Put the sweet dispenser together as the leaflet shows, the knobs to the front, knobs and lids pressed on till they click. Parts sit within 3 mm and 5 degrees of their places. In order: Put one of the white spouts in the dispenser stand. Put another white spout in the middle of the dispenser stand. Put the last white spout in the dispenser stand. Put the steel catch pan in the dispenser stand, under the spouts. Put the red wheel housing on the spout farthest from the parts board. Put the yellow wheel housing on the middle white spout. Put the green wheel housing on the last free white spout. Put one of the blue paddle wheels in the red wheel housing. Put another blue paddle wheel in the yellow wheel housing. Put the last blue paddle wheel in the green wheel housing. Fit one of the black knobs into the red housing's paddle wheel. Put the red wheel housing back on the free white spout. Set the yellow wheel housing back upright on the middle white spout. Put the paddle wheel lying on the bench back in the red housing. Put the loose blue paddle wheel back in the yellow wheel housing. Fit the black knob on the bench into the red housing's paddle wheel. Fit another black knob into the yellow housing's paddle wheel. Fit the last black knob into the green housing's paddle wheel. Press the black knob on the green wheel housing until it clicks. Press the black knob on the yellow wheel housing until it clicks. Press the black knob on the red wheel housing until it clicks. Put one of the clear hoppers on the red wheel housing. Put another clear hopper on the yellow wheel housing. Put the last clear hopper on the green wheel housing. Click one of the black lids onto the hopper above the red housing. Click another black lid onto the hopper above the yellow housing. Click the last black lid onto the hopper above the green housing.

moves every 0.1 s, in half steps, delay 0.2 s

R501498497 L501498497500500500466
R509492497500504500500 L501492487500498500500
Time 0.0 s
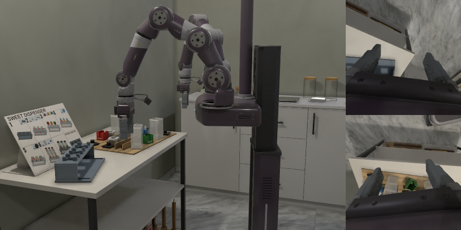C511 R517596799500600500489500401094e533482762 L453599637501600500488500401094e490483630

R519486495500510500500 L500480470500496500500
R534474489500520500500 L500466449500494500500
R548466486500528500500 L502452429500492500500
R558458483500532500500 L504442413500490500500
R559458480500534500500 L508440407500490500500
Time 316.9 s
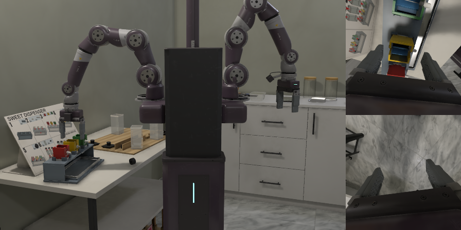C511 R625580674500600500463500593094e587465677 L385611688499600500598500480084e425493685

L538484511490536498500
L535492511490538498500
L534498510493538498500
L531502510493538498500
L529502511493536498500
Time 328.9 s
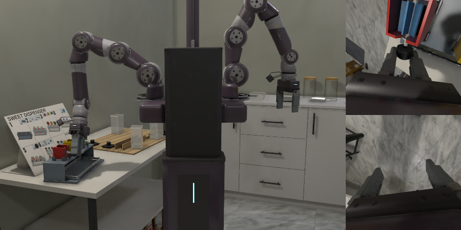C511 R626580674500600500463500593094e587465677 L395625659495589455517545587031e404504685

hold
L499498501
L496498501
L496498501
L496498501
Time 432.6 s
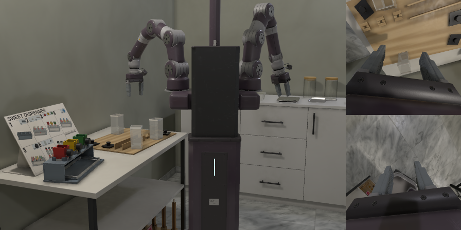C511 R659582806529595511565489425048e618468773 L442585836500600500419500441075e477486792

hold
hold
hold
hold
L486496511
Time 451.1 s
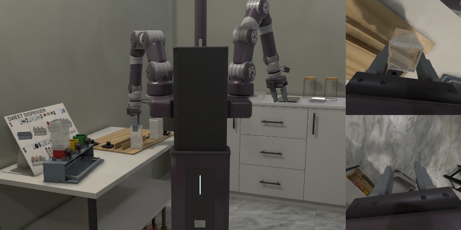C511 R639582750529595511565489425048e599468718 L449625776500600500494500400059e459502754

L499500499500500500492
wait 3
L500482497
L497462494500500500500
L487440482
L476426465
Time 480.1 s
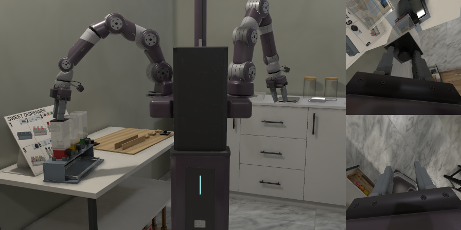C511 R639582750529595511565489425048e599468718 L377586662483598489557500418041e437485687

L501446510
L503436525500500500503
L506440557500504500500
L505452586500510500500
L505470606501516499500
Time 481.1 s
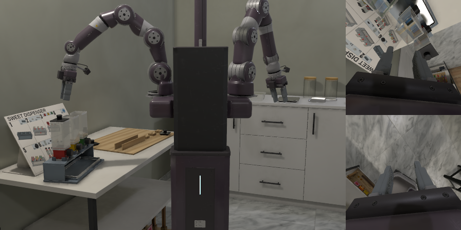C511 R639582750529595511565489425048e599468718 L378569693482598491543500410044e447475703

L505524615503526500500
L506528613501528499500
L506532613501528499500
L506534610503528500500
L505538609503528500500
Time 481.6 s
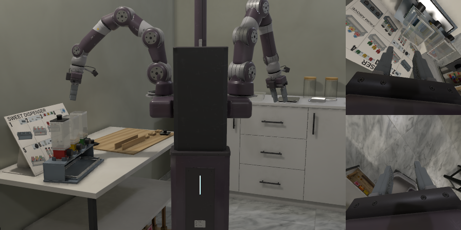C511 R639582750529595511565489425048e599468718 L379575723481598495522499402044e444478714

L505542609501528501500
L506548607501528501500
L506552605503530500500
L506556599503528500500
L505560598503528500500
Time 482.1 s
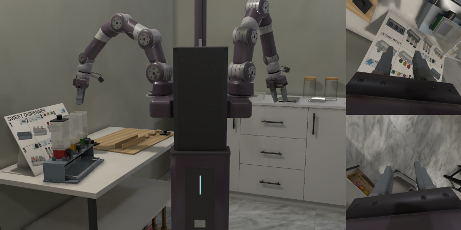C511 R639582750529595511565489425048e599468718 L380586751480598499497499400044e439486728

L505564595501526501500
L506570590501526501500
L506576585503524500500
L506582579503524500500
L505588569501522501500
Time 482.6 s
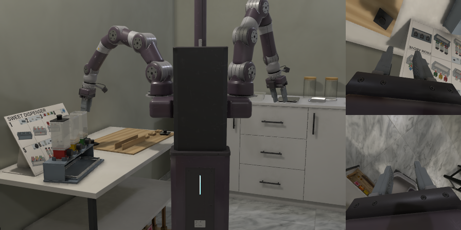C511 R639582750529595511565489425048e599468718 L381603776481598504473499404044e433502743

L504594558501520501500
L503600545504518501500
L503598534504514501500
L503582517501510501500
L501560507
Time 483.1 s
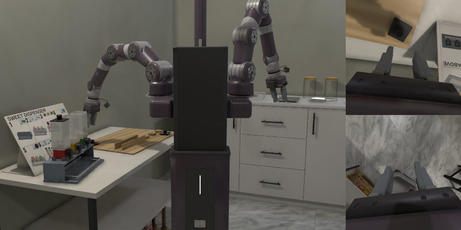C511 R639582750529595511565489425048e599468718 L382627792483598508457499410044e429525754

L501532501
hold
hold
hold
hold
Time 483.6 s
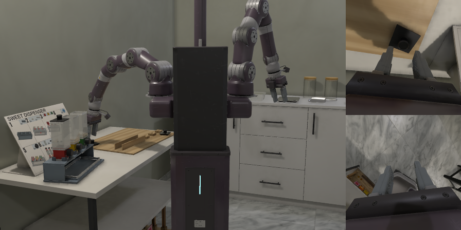C511 R639582750529595511565489425048e599468718 L382638794483598508454499411044e429533755

hold
hold
L501496496
hold
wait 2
L503514500
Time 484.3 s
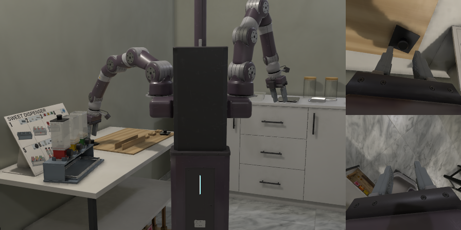C511 R639582750529595511565489425048e599468718 L383638793482598509454500411044e429532755

L504530501
L503538500
L501534499
L501524499
L501514499
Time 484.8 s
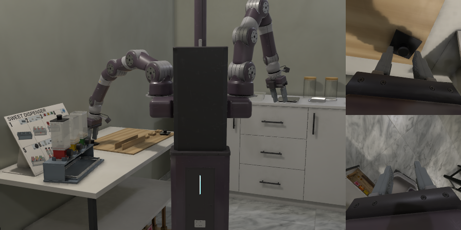C511 R639582750529595511565489425048e599468718 L383645794483598508454499411044e429539755

hold
hold
hold
L501498499503500500468
hold
L501498499500500500500
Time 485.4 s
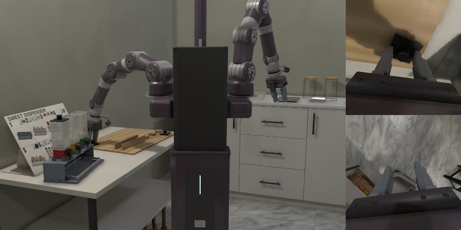C511 R639582750529595511565489425048e599468718 L383648794482598509454500411044e428541755

hold
hold
hold
L500480497
L501458496
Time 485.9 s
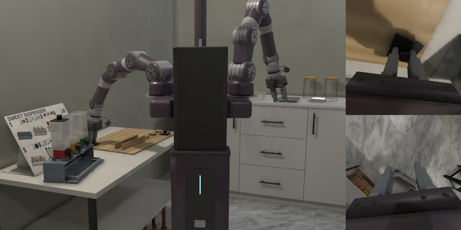C511 R639582750529595511565489425048e599468718 L383647794482598509454500411024e428541755

L500430492500498500500
L501408484500496500500
L500396472499494499500
L501394459499492499500
L500398449499488499500
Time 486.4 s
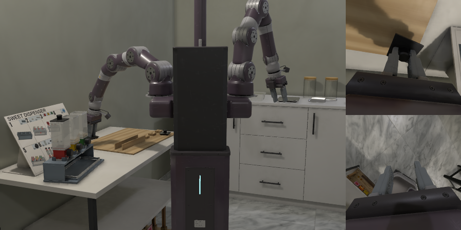C511 R639582750529595511565489425048e599468718 L383632792482598509455500411024e430523752

L500400441499488499500
L500406432499486499500
L501412425499486499500
L500416418499484499500
L500422412499484499500
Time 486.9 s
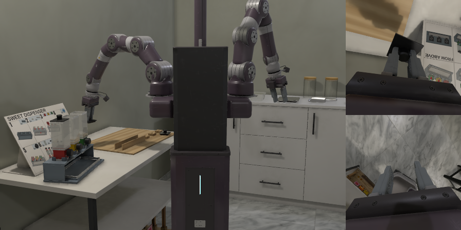C511 R639582750529595511565489425048e599468718 L383607777481598508465500406024e434500741

L500428409499484499500
L498432405497484500500
L500436401497482500500
L500440398499482499500
L498446397499484499500
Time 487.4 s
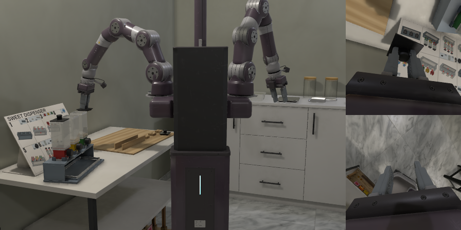C511 R639582750529595511565489425048e599468718 L382588755480598505478500402024e441484725

L498452397497484500500
L498456391497484500500
L498460388499484499500
L500468390499484499500
L500474387497484500500
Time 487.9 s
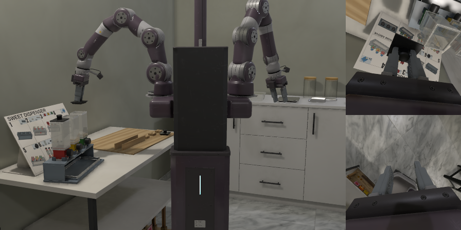C511 R639582750529595511565489425048e599468718 L382575728480598502493501400024e447476712

L498482385497486500500
L498492385497488500500
L498512391497490500500
L500532404497490500500
L500544435
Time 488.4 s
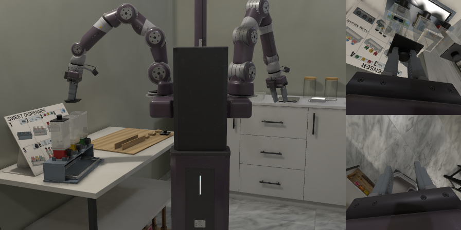C511 R639582750529595511565489425048e599468718 L381571699480598500505501400024e449474701

L498542465499496501500
L501528487
hold
hold
hold
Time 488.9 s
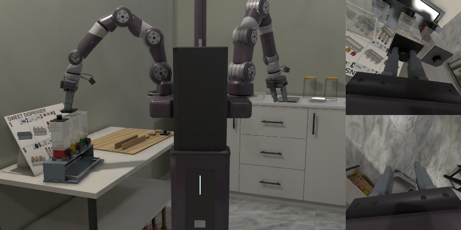C511 R639582750529595511565489425048e599468718 L381580687480598498509500400024e445478697

hold
hold
hold
L499498501
hold
hold
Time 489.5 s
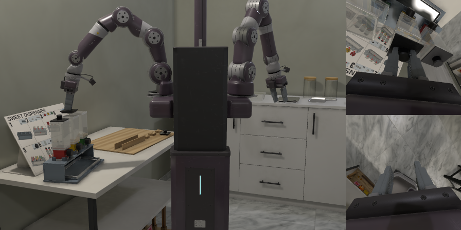C511 R639582750529595511565489425048e599468718 L381580687480598498509500400024e445478697

hold
L506510500500502500500
L508522500501504501500
L506524500501504501500
L503520500
L500514500
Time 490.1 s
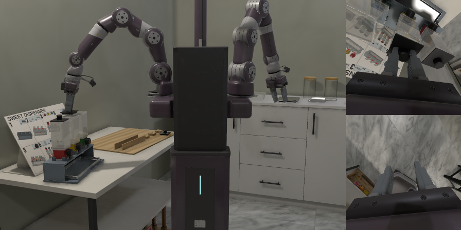C511 R639582750529595511565489425048e599468718 L382583687479598499507501400024e443479696

L500512500
hold
hold
L501504501
hold
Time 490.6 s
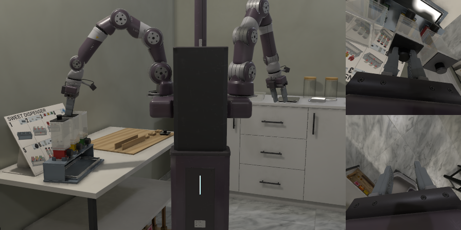C511 R639582750529595511565489425048e599468718 L382585687479598499507501400024e442480696

L501506501
L501512501
L501520501
L500526500
L500532500
hold
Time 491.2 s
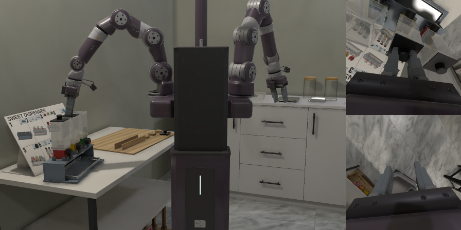C511 R640582750528595511565490425048e599468718 L381586687478598499507501400024e442481696

hold
hold
L501530501
L503516500
L503502500
L503494500
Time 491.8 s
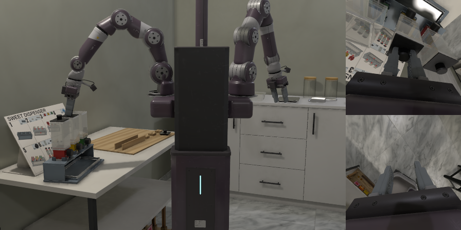C511 R640582750528595511565490425048e599468718 L382586687478598499507501400024e442481696

L503490500
hold
hold
L501496501
hold
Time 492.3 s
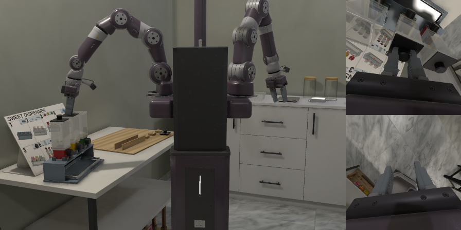C511 R639582750529595511565489425048e599468718 L382585687479598499507501400024e443480696

hold
hold
hold
L503504500
L503508500
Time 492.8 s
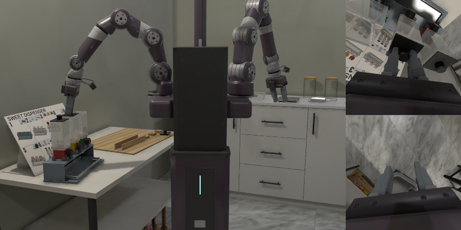C511 R639582750529595511565489425048e599468718 L382585687479598499507501400024e443480696

hold
L501502501500500500517
hold
hold
hold
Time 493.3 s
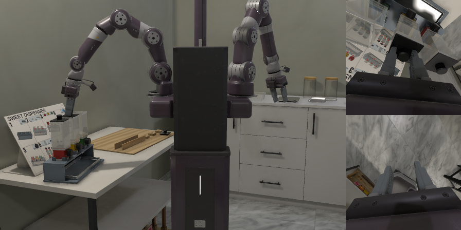C511 R639582750529595511565489425048e599468718 L382586687479598499507501400041e442480696

L501498499
L501482499
L501462501
L509446511
L518442527500502500503
L536454555500506500500
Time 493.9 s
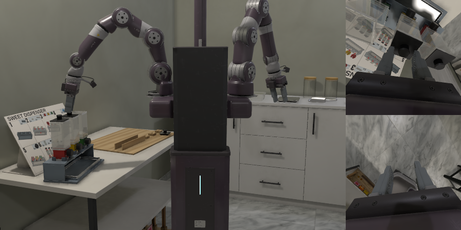C511 R639582750529595511565489425048e599468718 L382579688479598499507501400041e446477697

L551472582500512500500
L560488596501516499500
L560500599503518500500
L560508599503520500500
L560512599503522500500e527484524
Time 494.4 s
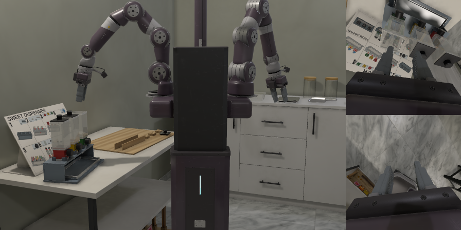C511 R639582750529595511565489425048e598468718 L395573708478598501496501400044e459470705

Re501498501 L561516597503524500500e517482525
L561520597504526501500e516492524
L561522600504528501500e514500525
L561522600504528501500
L563524599506530500500
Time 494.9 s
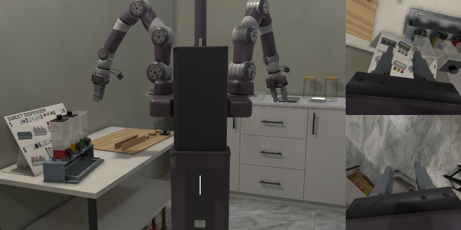C511 R639582750529595511565489425048e599468718 L410577733477597507475501403044e465468712

L564526600506530500500
L561526597504530501500
L561528597503532500500
Re499500499 L563532599504534501500e495514559
L563532599506532500500e500520559
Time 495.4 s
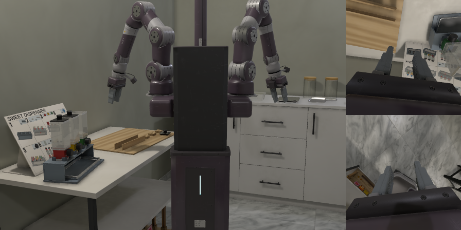C511 R639582750529595511565489425048e599467718 L426584758478597514451502413044e466471721

L564534597506532500500
L565534596504534501500
L564534595504534501500
L564536595506532500500
L563538593504532499500
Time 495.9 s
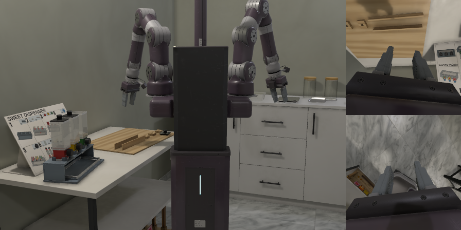C511 R639582750529595511565489425048e598468718 L441592783482596522428502431044e468478736

L563538593503532500500
L563540593504532501500
L561540589504532501500
L560540587504530501500
L560540590504528501500
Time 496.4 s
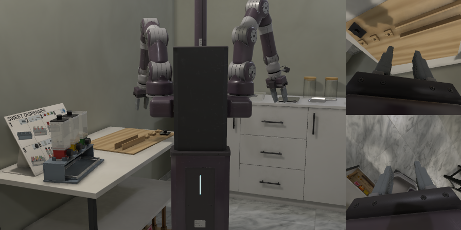C511 R639582750529595511565489425048e598468718 L457602808487595527411502454044e473489754

L560544590504528501500
L560546587504528501500
L557546585506526500500
L557550585506524500500
L555554583503522500500
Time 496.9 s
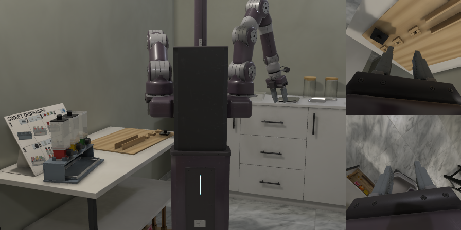C511 R639582750529595511565489425048e598468718 L472614831493595531403501476044e479505770

L554558582503520500500
L550564575504518501500
L543568565504516501500
L531562545503512500500
L517550525
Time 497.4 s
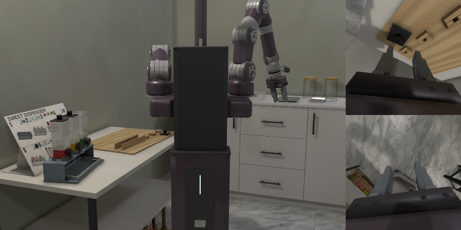C511 R640582750529595511565489425048e598468717 L485631851497594533400500493044e486529780

L507528510
L503510500503502500500
hold
hold
L494516503
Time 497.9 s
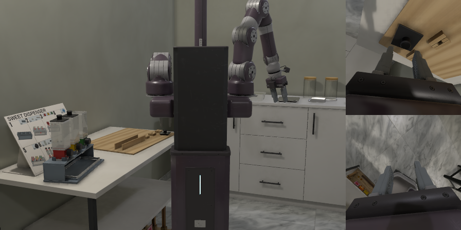C511 R640582750529595511565489425048e598468717 L488638855498594534400500496044e487538782

L492530506503500500500
L494536503
L497534500
L500528497
L499516499
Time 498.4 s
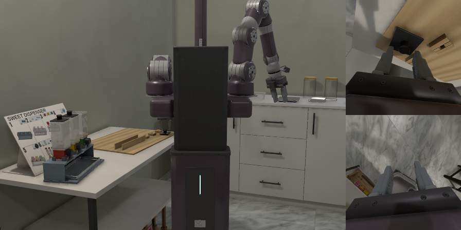C511 R639582750529595511565489425048e598468717 L487645856499594534400500496044e486546782

L499506499
hold
hold
L500500497500500500468
hold
hold
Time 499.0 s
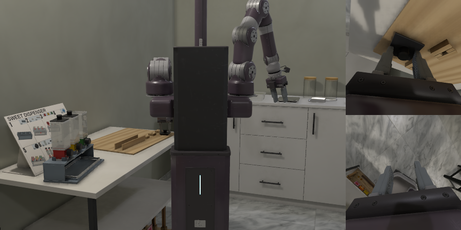C511 R640582750529595511565489425048e598468718 L487647856498594535400500496044e486549781

hold
hold
hold
L497482497
L496460493
L484436479500496500500
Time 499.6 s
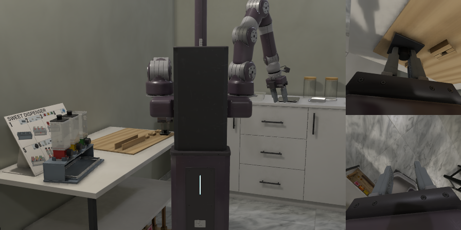C511 R640582750529595511565489425048e598468718 L487647855498594535400500496024e486548781

L472424458500492500500
L457422441500486500500
L449424429499482501500
L446432424497480500500
L443436424497476500500
